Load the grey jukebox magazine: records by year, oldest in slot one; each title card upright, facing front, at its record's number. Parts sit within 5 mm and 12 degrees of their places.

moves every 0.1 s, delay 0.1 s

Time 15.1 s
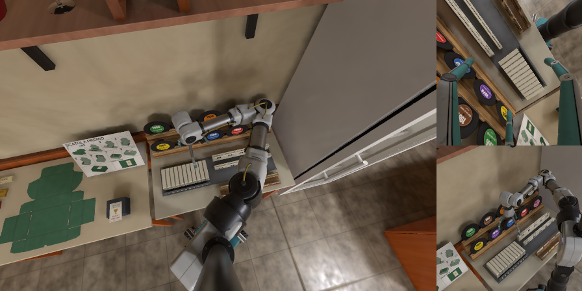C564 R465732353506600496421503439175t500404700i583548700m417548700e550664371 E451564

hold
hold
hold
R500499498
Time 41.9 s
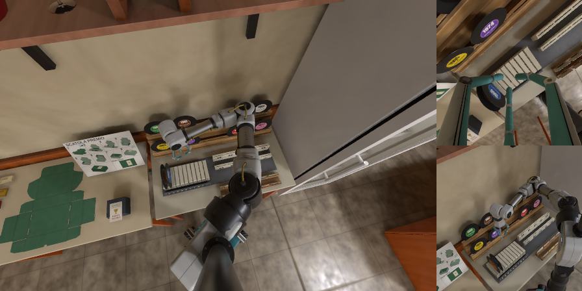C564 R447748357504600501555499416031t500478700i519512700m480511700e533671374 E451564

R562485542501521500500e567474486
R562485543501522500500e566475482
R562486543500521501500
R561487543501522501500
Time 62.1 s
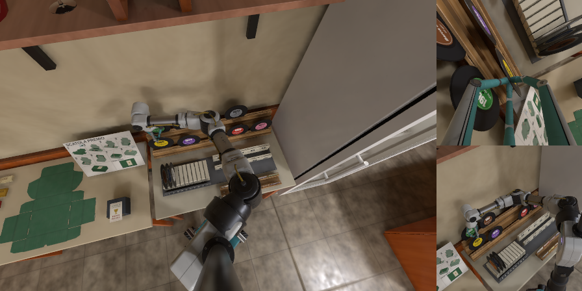C564 R400753386500600500429500429000t500497699i506504699m496503699e490679366 E451564

R517441471500479499500
R519449468500476499500
R520455466500474499500
R521460465500474499500
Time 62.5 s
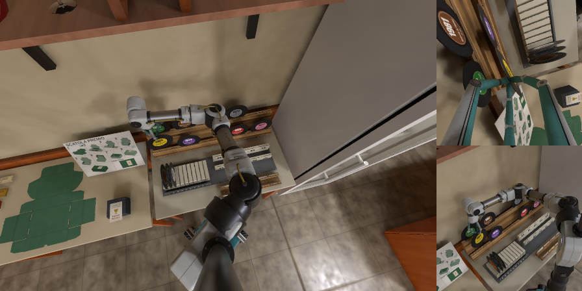C564 R406733376500600500449500414000t500497699i506504699m496503699e497670371 E451564

R521462464500473499500
R522465463500473498500
R522467462499473498500e513485505
R522469461499473499500e515476506
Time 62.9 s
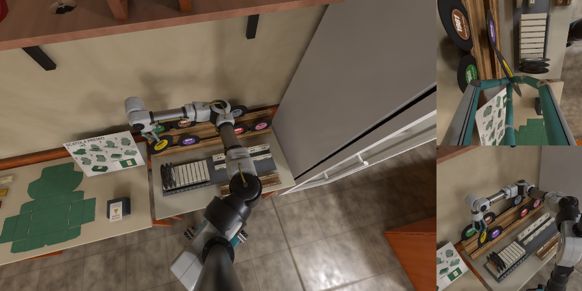C564 R411724367501600501472501404000t500497699i506504699m496503699e501667372 E451564

R524472460499473499500e516474506
R526477458499473499500e516479505
R527484456499474499500
R526495456499474499500i477484488
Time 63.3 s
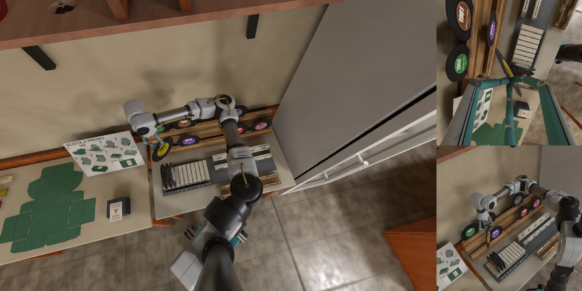C564 R419715355501600501500501400000t500497699i506504699m496503699e505660374 E451564

R524508458499474499500
R521522463499473498500
R517534470499473498500
R513542477499473499500
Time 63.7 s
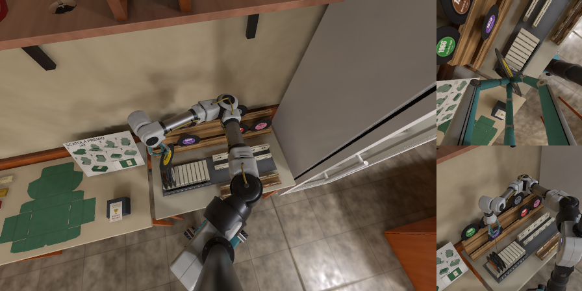C564 R426718343502600501528500404000t500497699i506504699m496503699e508660375 E451564

R510548483499473499500
R507553487499474499500
R505558490500475499500e507525497
R503560493500478500500
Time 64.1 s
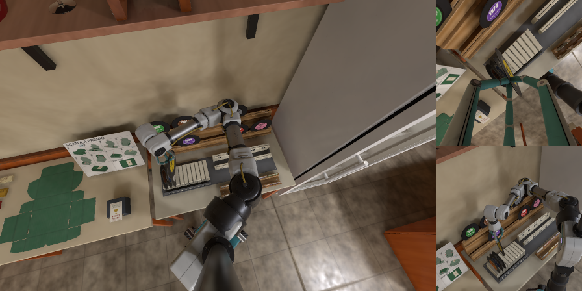C564 R429733339503600500554498416000t500497699i506504699m496503699e510668374 E451564

R502559495500483500500
R502549496500489500500
R501537497
R501523498
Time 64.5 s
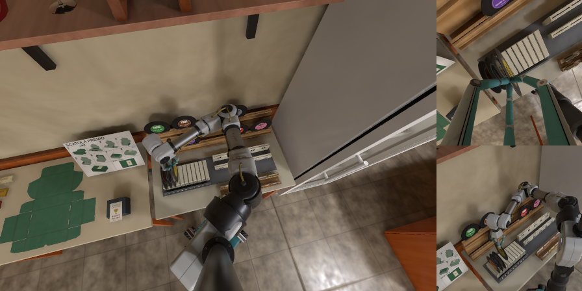C564 R430751337504600501568498427000t500497699i506504699m496503699e511676373 E451564

R500514498500499501500
R500509498
R500506498
R500504499
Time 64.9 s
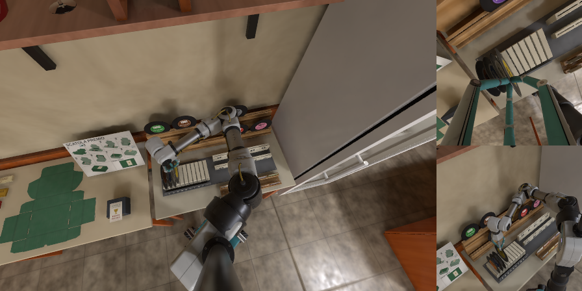C564 R430756337503600500569498428000t500497699i506504699m496503699e511679372 E451564

hold
R500501498
hold
hold
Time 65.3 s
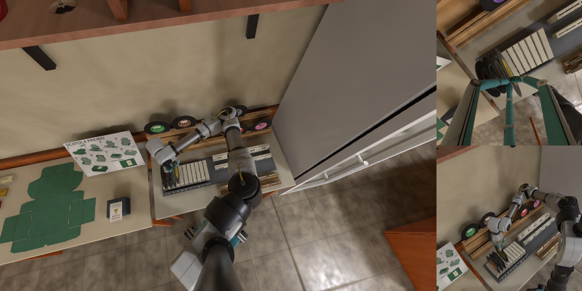C564 R430757337503600501569498428000t500497699i506504699m496503699e512679372 E451564

hold
R499501498500499500500
R497502498500498500500
R497503498
R498503498500498500500
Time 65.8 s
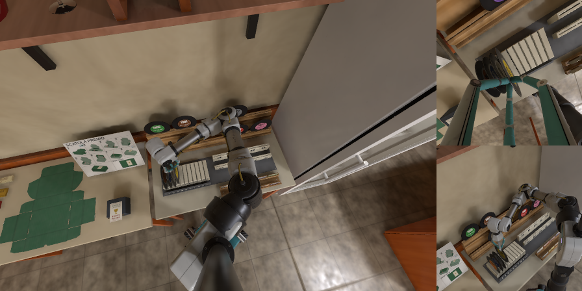C564 R430758337503600500570498428000t500497699i506504699m496503699e511680372 E451564

R499504498
R500505498
R500508499
R500512499
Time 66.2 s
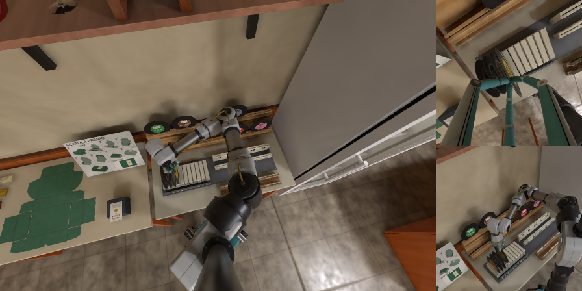C564 R429759337503600500571498430000t500497699i506504699m496503699e511680372 E451564

R500519499
R501525498
R501528498
R500528498
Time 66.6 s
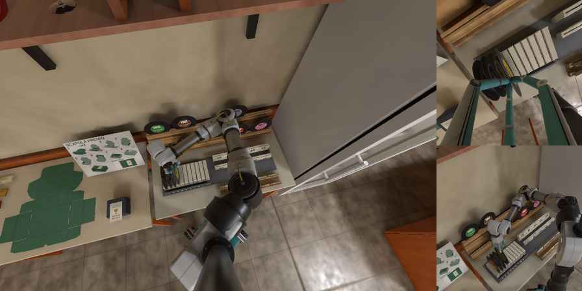C564 R429766337503600500571498430000t500497699i506504699m496503699e511684370 E451564

R500523499
R500516498
R500510498
hold
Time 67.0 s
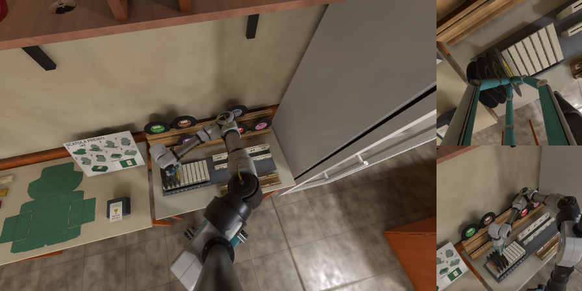C564 R429773337503600500571498430000t500497699i506504699m496503699e511687370 E451564

R500501499
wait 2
Rt500510496i488492495m511493495
R500499498t500499500i500500501m500500501
R500498498i501500500m499500500
R500497498t500499500i501501500m499501500
R500490499t500499499i501501499m499501499
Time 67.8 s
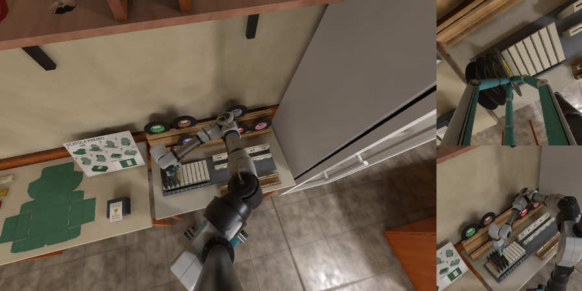C564 R429774337503600500571498430001t500495699i508505700m494504700e511687369 E451564

R500479499t500498499i501501499m498501499
R499463502500502500500t500490500i506504499m493504500
R496450507500505500500t500485501i511506500m488507501
R491445516500511500500t500487501
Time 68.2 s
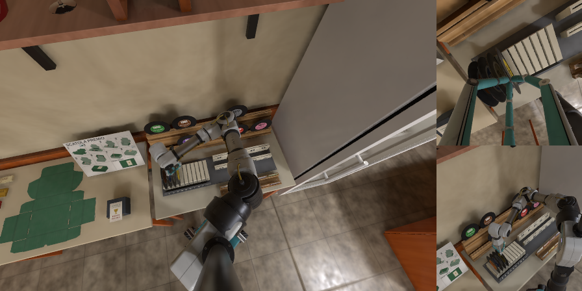C564 R429769337503600500571498430009t500490699i511507699m491506699e511685370 E451564

R487447526501518500500i504502500m494503500
R485456531501523500500i501500500e497477506
R484465533501526501500
R483472534501527501500
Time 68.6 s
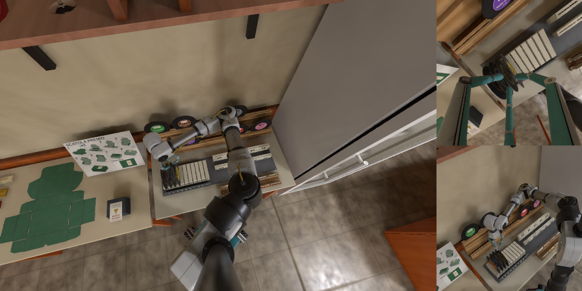C564 R425752345503600500556499417032t500477700i520511699m481511699e510676373 E451564

R483475534501527501500
R482478534501527500500
R482480535501527500500
R482481535501527500500
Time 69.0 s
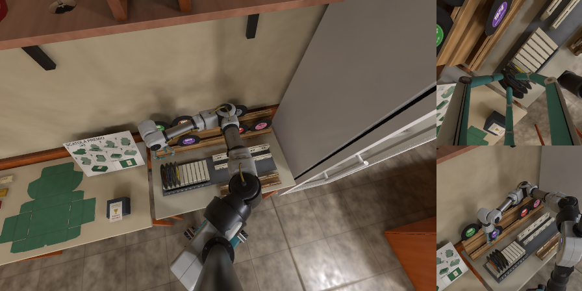C564 R420745355502600500534499406032t500477700i520511699m480511699e508674373 E451564

R482483535500528501500
R482483536501528501500
R482484537501527501500
R482484536501527501500
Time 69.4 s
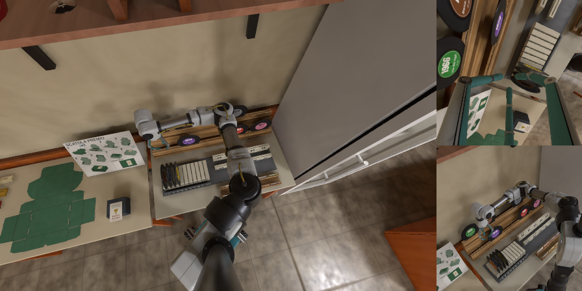C564 R415740366502600500505500400032t500477700i520511699m480511699e505671373 E451564

R481485536501527501500
R482485536501527501500e482491497
R481486537501527501500e479490496
R482486537501528501500
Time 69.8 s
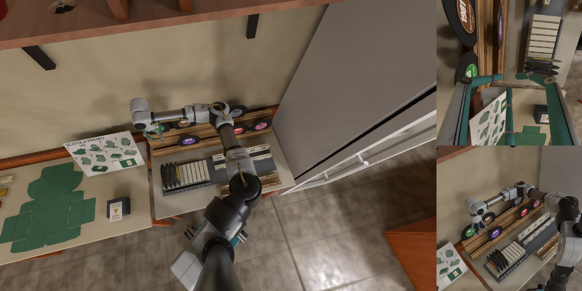C564 R409736378501600500476500403032t500477700i520511699m480511699e499670372 E451564

R481488537501528501500
R481488539501528501500
R480489540501527500500
R478492544500524500500
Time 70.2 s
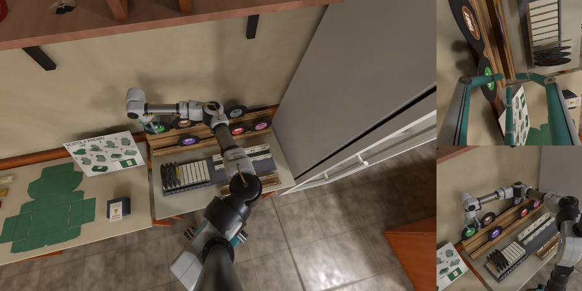C564 R403733390501600500449500414032t500477700i520511699m480511699e492667370 E451564

R477496546500520500500
R481503538501514501500
R487509525
R494508513
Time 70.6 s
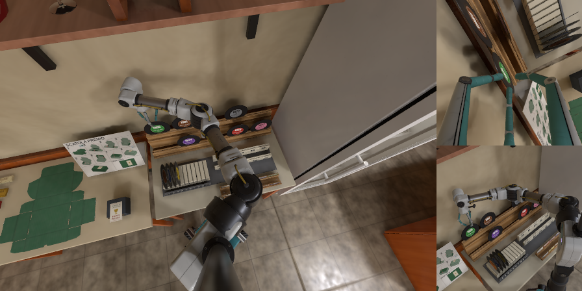C564 R396731403501600498430499428032t500477700i520511699m480511699e479664364 E451564

hold
R500501501501501500500
hold
hold
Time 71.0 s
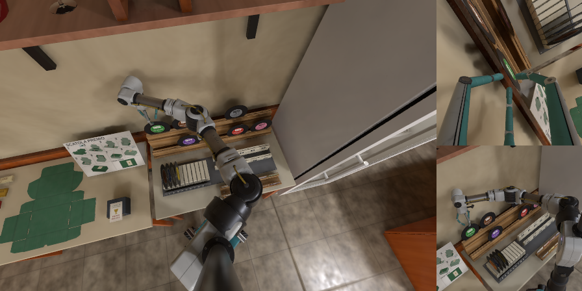C564 R394734408500600500428500431032t500477700i520511699m480511699e475664362 E451564

hold
R501504498t500503500i498499500m502499500
R501509498t500505500i496498500m504498500
R501515497t500505500i496498500m504498500
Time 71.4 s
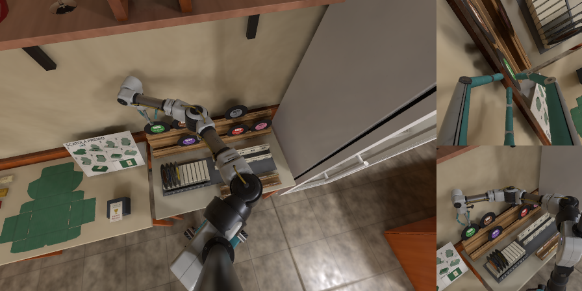C564 R394734408500600500428500431031t500478700i519511699m481511699e475664362 E451564

R501517497t500505500i496498500m504497500
R502515497t500505500i496498500m504497500
R501511498t500505500i496498500m504498500
Rt500505500i496498500m504498500
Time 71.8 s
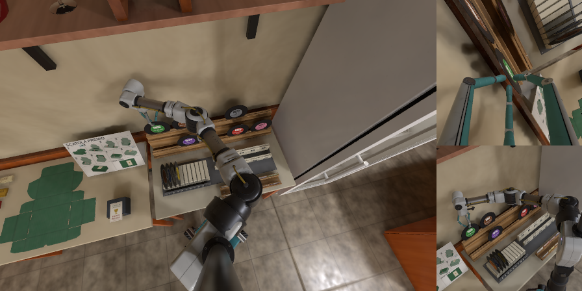C564 R394739407500600500428500431018t500485700i514508699m486508699e475667362 E451564

Rt500505500i496498500m504498500
Rt500505500i496497500m504498500
Rt500505500i496497500m504498500
Rt500505500i496497500m504498500
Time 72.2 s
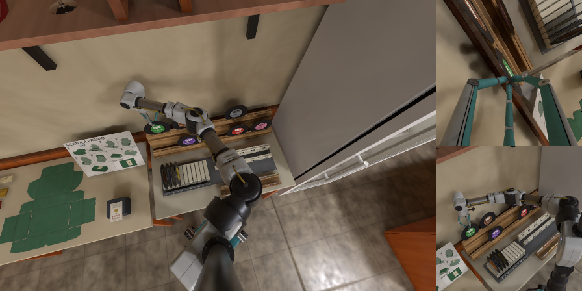C564 R394741407500600500428500431006t500492700i509505699m491505699e475668361 E451564

Ri501500500m504497500
Rt500500499m505497500
Rt500508497i489494496m509495496
Rt500515493i480488491m517490491
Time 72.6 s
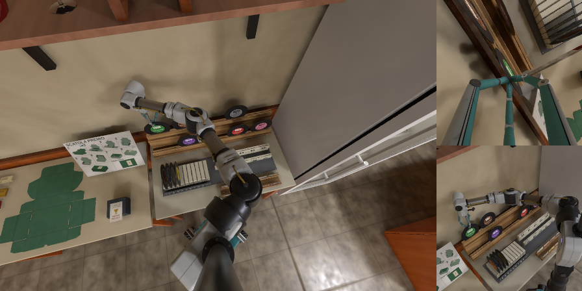C564 R394741407500600500428500431002t500494700i509505700m495503700e475668361 E451564

Rt500521491i474485487m523487487
R501497498
R501494498
R501487498
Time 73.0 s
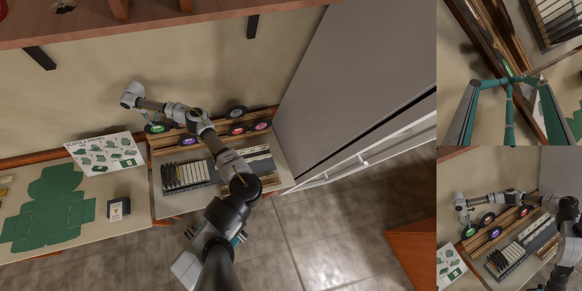C564 R394741407500600500428500431000t500497699i506504699m496503699e475668361 E451564

R501477497
R501461497e501480502
R503448496500499500500e502473504
R512440488500495500500
